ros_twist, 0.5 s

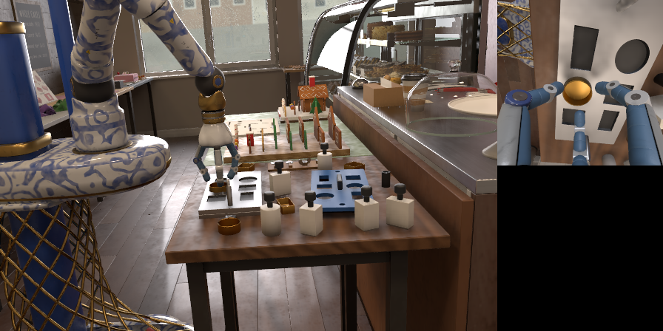R 380 -61 55, 0 2 -100, 94 -35 -1, 53, tips 0 -36 146, 30 17 147, -30 16 146. Base. Camera 535 -1208 411, -6 96 -27, 100 4 -7

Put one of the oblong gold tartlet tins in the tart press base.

twist: {linear: {x: 0.164, y: 0.113, z: 0.039}, angular: {x: -0.03, y: -0.01, z: 0.27}}
gripper: {position: 0.055}
thumb: {thumb_x: 0.000, thumb_y: 0.000, thumb_z: 0.000}
index: {index_x: 0.000, index_y: 0.000, index_z: 0.000}
middle: {middle_x: 0.002, middle_y: 0.001, middle_z: 0.000}
cmd_vel: {linear: {x: 0.000, y: 0.000}, angular: {z: 0.000}}
